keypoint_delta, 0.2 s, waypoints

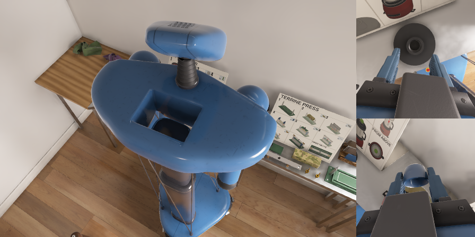R 273 1311 912, 1 56 83, 85 -44 29, 46. L -24 1460 1003, 32 93 18, 50 0 -87, 60. Base. Camera 1549, -5 85 53, 100 6 0

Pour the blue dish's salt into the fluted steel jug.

R494475528523542453503554460 L500500500 B500500500
